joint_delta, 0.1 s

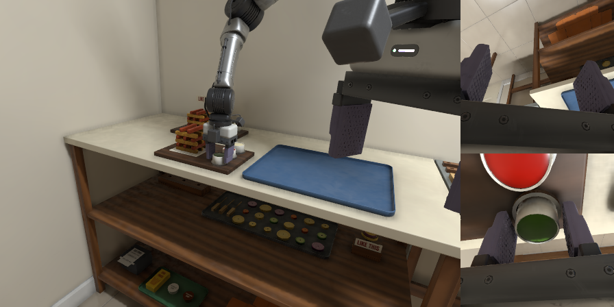R joints 45 51 -105 83 56 -40 -163, 355 -368 42, 0 0 -100, -58 81 0, 53. L joints 29 36 -44 105 46 -100 44, 461 229 265, 0 0 -100, 0 -100 0, 94. Torso joints 670. Base. Camera 680 353 346, -42 -84 -35, -90 44 4

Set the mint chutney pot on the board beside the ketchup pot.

R508514501524497489505500 L500499500500500500500500 B500500500
